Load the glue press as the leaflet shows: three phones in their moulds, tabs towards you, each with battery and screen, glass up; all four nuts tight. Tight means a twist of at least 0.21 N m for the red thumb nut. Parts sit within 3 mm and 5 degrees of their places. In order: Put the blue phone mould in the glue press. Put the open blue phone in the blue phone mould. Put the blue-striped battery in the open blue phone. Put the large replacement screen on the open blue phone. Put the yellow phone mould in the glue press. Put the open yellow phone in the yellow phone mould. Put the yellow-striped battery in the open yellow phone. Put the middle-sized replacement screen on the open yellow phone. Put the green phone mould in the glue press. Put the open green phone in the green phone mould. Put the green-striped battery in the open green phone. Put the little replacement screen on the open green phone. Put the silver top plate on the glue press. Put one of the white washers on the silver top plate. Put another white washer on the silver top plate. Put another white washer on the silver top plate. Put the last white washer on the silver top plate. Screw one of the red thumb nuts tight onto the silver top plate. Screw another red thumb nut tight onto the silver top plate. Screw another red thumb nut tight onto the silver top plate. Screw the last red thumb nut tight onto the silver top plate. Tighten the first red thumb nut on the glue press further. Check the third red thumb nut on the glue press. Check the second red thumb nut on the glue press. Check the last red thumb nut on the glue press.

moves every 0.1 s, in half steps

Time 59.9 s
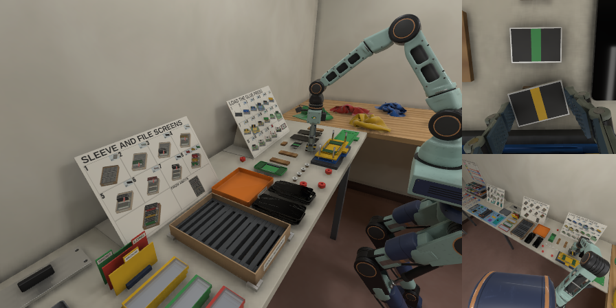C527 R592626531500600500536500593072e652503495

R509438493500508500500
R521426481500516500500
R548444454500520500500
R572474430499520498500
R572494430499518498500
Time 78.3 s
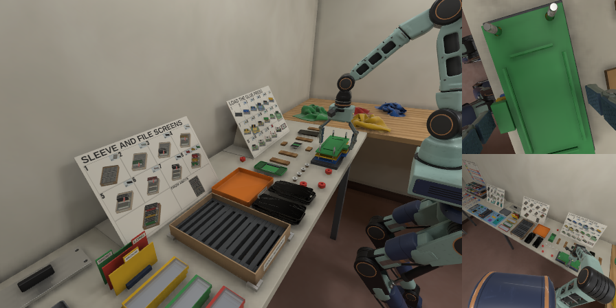C527 R614619511499600501419499559122e671491479

hold
R500482500
R497460500500502500500
R489442496500516500500
R474436490499534498460
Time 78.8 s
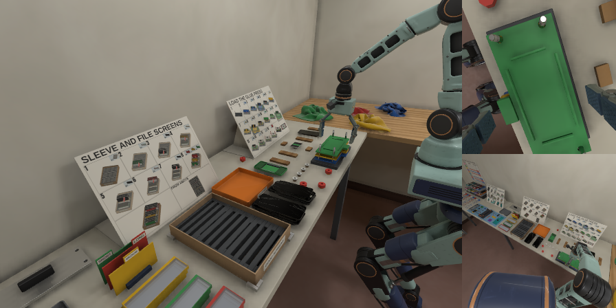C527 R612609511499600501425499566122e673489473

R441452477497546500460
R408474468498552501460
R393492462499552498460
R389498460497550500469
R389500460498550501500
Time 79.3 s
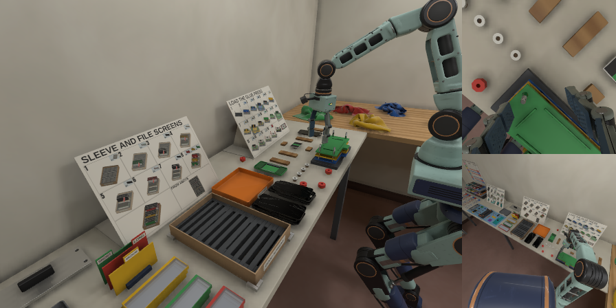C527 R586604502501600500464500593073e662492479

R392500460500550503500
R389500460500550503500
R389500460498550501500
R389502460498548501500
R392504460500548503500
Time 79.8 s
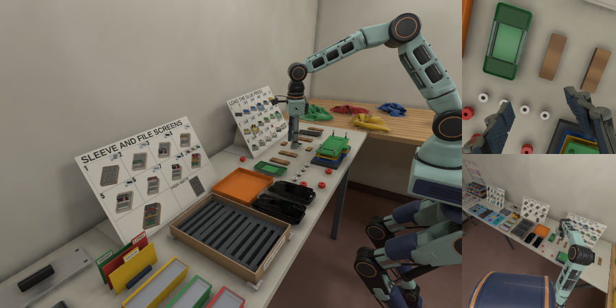C527 R555604491501600500510500599073e640503483

R395512460501554502500
R402524465501556502500
R423542474500550503500
R449552484500544503500e455544495
R477546493500530503500
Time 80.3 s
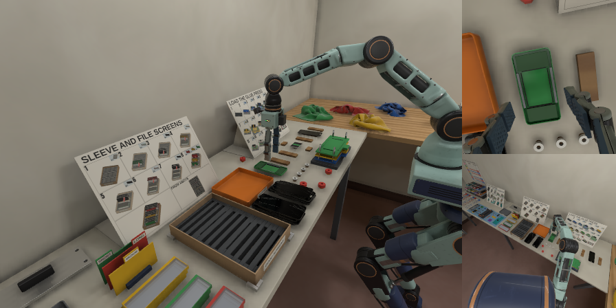C527 R535614483501600500554499584073e619519478

R493534498500518503500
R500518500
hold
R498500501500500500500
R500498500
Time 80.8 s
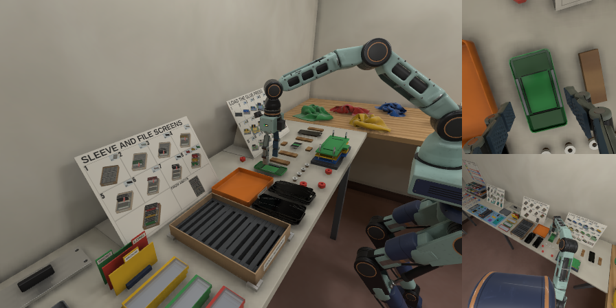C527 R534617483500600500558500581073e618521479

hold
R500502500
R498516501
R500530503
R501538502
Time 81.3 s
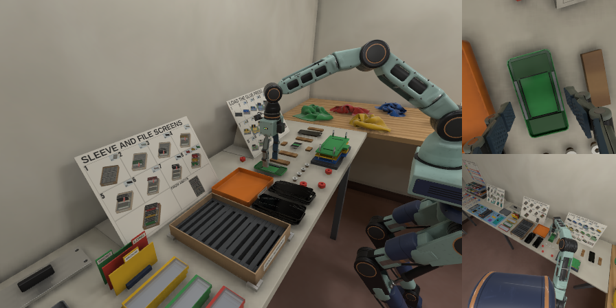C527 R535621484500600500558500581073e617522479

R501538502
R500530500
R500518500
R500510500
hold
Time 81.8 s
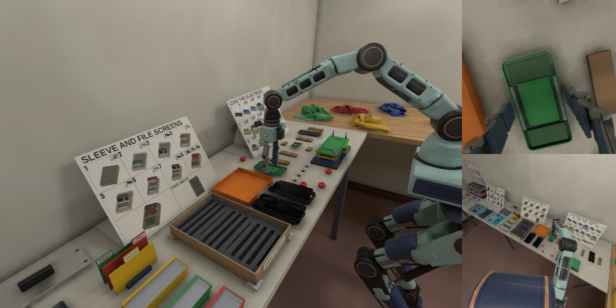C527 R534627484500600500558500581073e615524479

hold
R500498500500500500489
hold
R500500500
hold
hold
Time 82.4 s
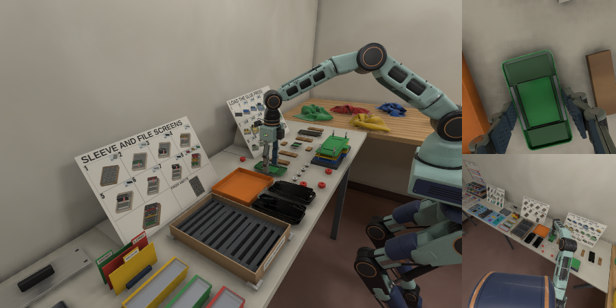C527 R534627484500600500558500581065e616524479

R500500500500500500495
hold
hold
R500484500
R500462500500502500500
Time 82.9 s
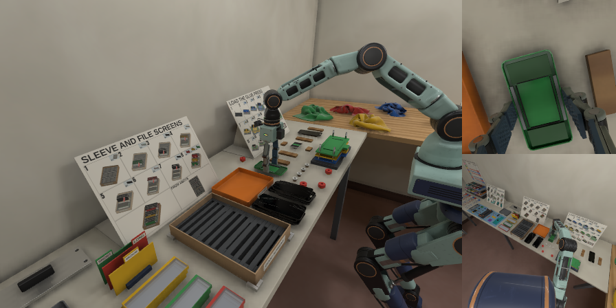C527 R534626484500600500558500581065e616524479

R500434500500516500500
R506416501500532500500
R531412511500546500500
R563422525500558500500
R590450536500560500500
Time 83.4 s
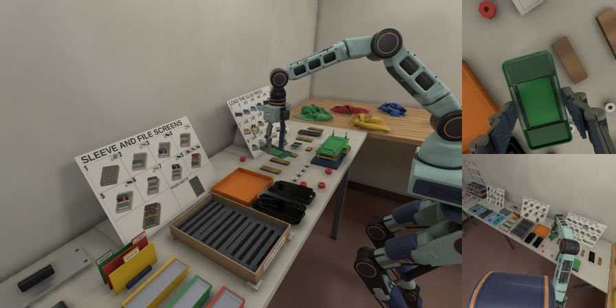C527 R542605486499600501582500557065e626511476

R607476543499556498500
R617492545499554498500
R618498547499552498500
R616500544499550498500
R617500545499550496500
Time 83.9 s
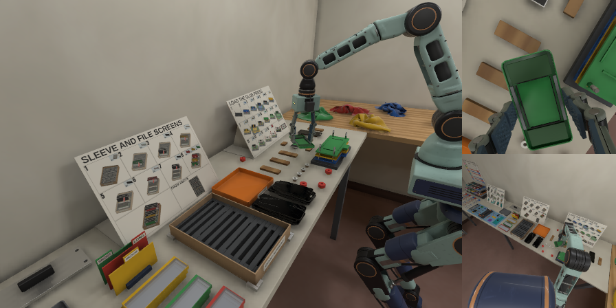C527 R573602498499600500600501509065e649495472

R617500545500550497500
R614502545500550497500
R613506546500552497500
R603514541499552498500
R580526531499546498500
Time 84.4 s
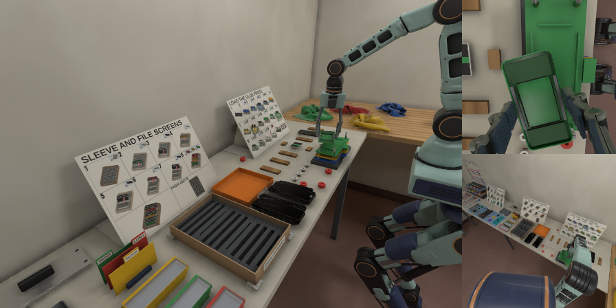C527 R604604510499600500592501460065e666489467

R552532520500536497500
R527532512500524497500
R511526504502514499500
R503516500500508500500
R500504500500502500500
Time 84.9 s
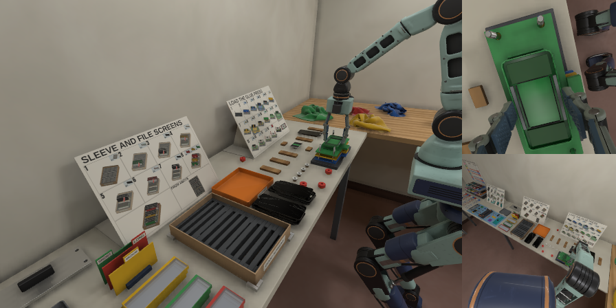C527 R612611512500600500581500441065e666489468

hold
hold
R498506501
R498512501
R500512500
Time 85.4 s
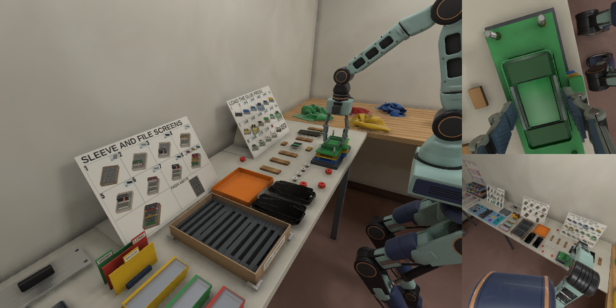C527 R611613513500600500581500441065e665489469

R500508500
hold
hold
hold
R500500500500500500514
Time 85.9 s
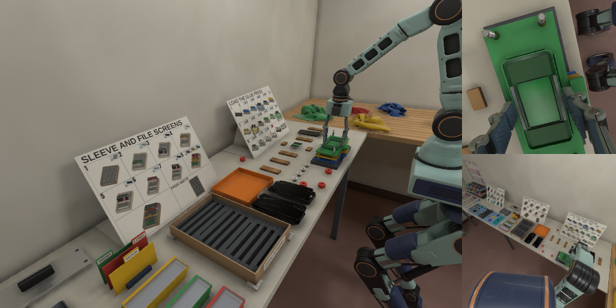C527 R611614513500600500581500441065e665489469

R500500500500500500509
hold
hold
hold
hold
R500480500
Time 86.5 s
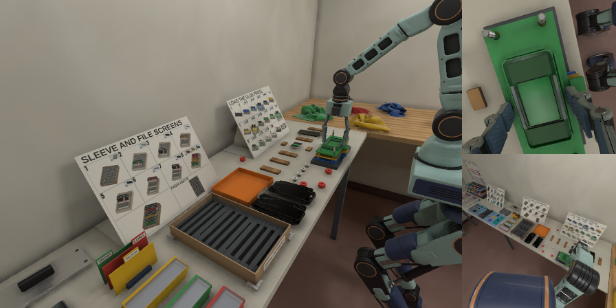C527 R611614513500600500581500441074e665489469

R498460501500494500500
R486448511500470500500
R465450527500446500503
R437468549500428500500
R416488568500420500500
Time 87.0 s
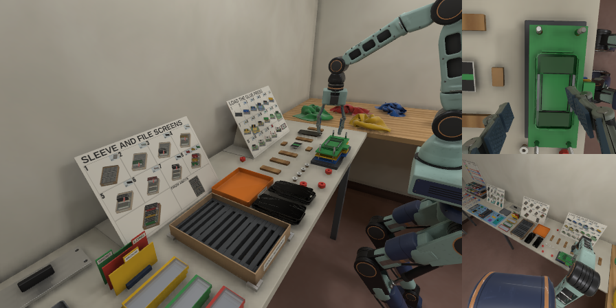C527 R604602519500600500597500475077e664490471

R405500577500418500495e435540579
R405504577500416500500
R414520572501414502500
R425540559502412503500
R448556541502422503500
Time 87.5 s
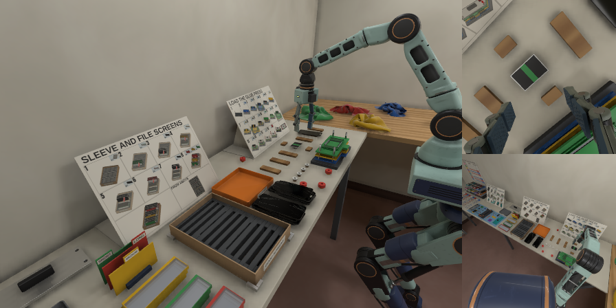C527 R580606539501600499585500553072e646504492

R469564525502434503500
R486554511501454502500
R497536502501472502500
R500518500501486502500
R500506500
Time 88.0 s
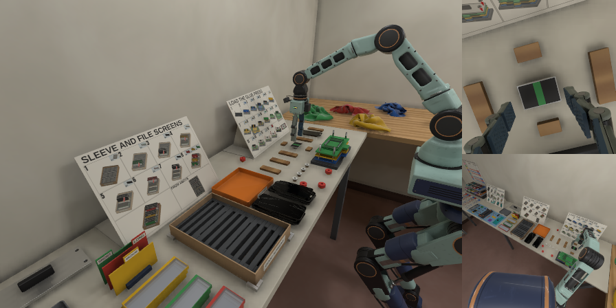C527 R576618542500600499558500581072e642510499

hold
hold
R500516500
R500530500
R500538500
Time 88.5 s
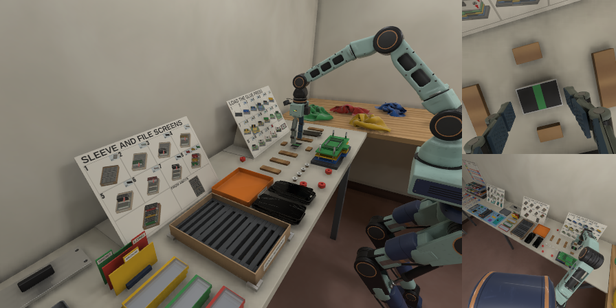C527 R576622542500600500558500581072e642511500

R502536499
R502528499
R500520500
hold
hold
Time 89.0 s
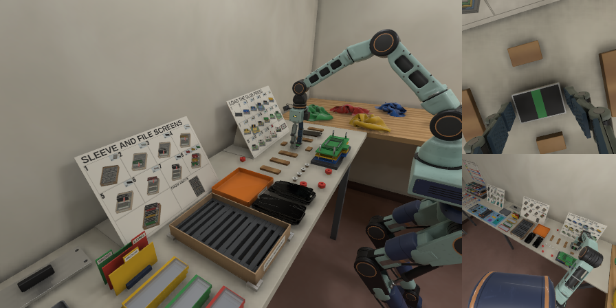C527 R576628542500600499558500581072e640514501

R500498500503500500490
hold
R500500500500500500500
hold
hold
R500502500500500500497
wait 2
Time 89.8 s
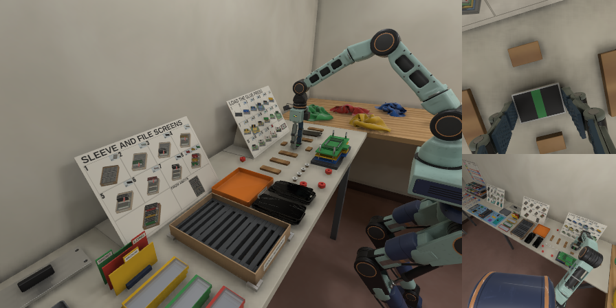C527 R576628542500600500558500581064e640513501

R500486500
R500468500
R502442499
R508428494
R535436470
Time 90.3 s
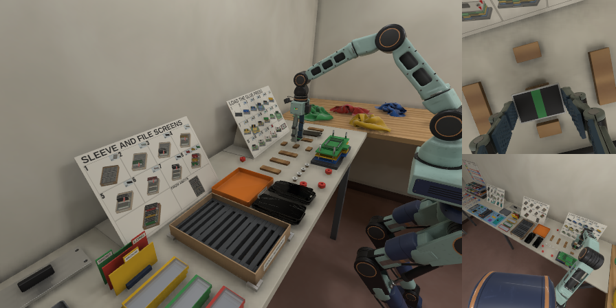C527 R577617541500600501558500581064e643509497

R566458445
R584478432
R588492428
R585500430
R581500434
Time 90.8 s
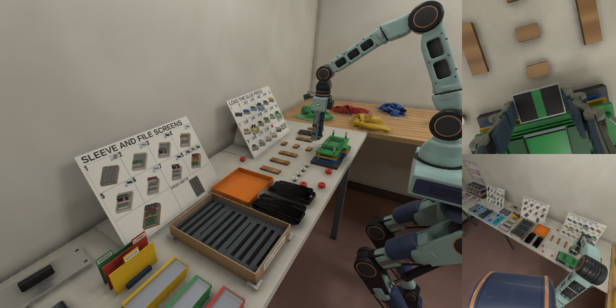C527 R598611524499600501558500581064e660494481

R566500445
R552500459
R535502473
R524500481
R513500490
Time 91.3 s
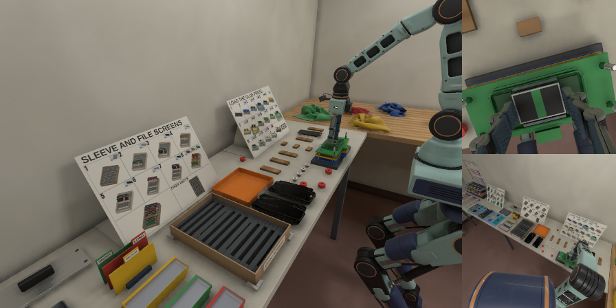C527 R611611513499600501558500581064e669489471

R503500498499502498500
hold
hold
R500506500
R500512500501498502500
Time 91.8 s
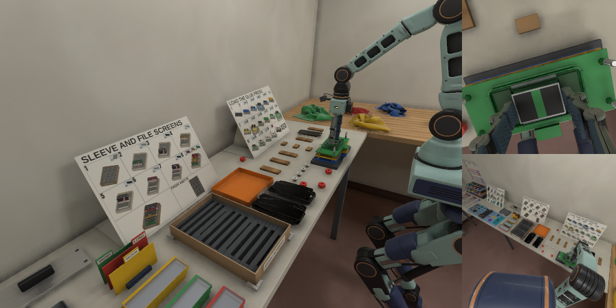C527 R611611513500600500559500581064e669489471

R500512500
R500508500
R500506500
hold
hold
hold
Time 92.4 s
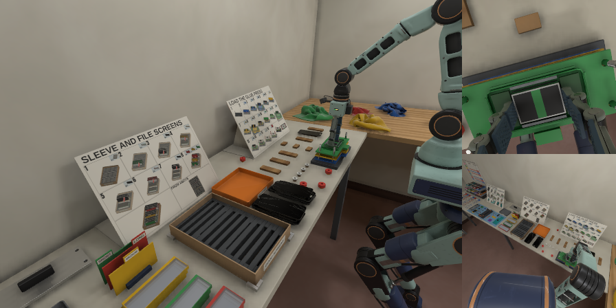C527 R611613513499600501558500581064e668489472

R500502500500500500509
hold
hold
hold
hold
hold
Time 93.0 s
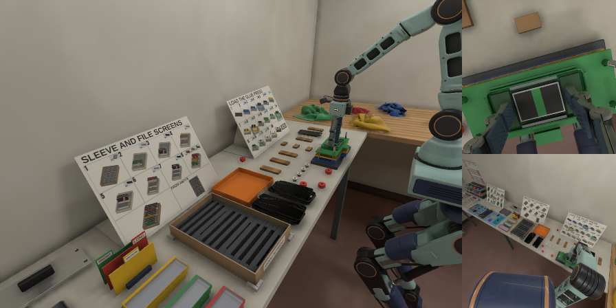C527 R611613513499600501558500581073e668489472

R498480504
R498462514
R496458544
R493466579500498500495
R490482604499496498500
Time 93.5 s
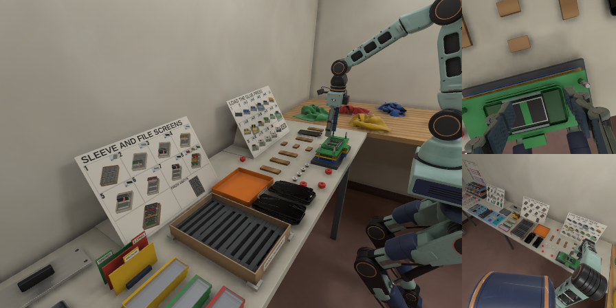C527 R610605525499600501557500582068e668489473

R489494615499496498500
R488500621500496500500e477534581
R490500623501496502500
R490500623503496500500
R487502622502494499500
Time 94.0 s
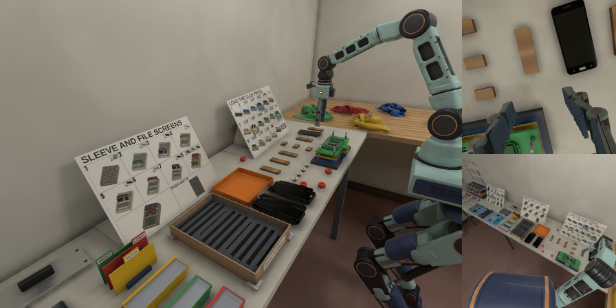C527 R607604558500600500554500584068e661499495

R488506621
R491516614503498500500
R491540589503496500500
R493562559
R496560531
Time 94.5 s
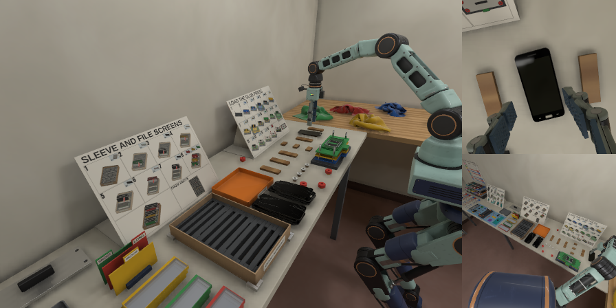C527 R605614583501600499551501586068e654517515

R497542510
R499522498
hold
R500500500501500502500
hold
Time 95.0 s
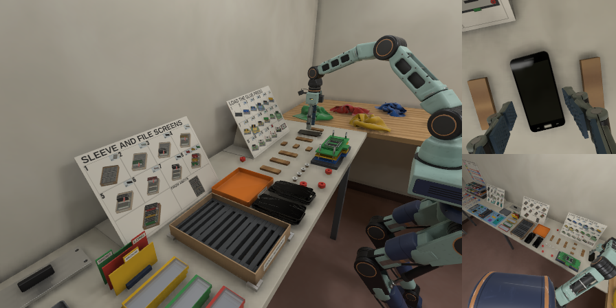C527 R605618583500600500551500586068e654519516

R500502500
R499514498
R499530498
R500538500
R500536500
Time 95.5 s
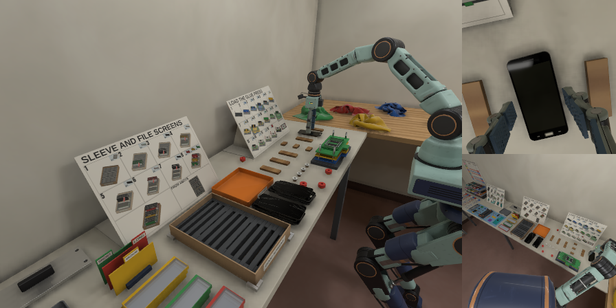C527 R605625583500600500551500586068e653521517

R500528500
R500520500
R500510500
hold
hold
R500500500500500500489
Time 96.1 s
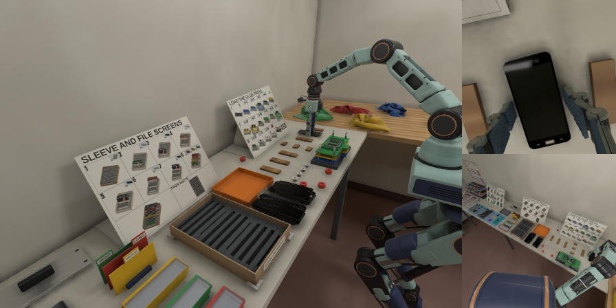C527 R605628583500600500551500586068e652522518

hold
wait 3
R500500500500500500496
hold
hold
R500482500
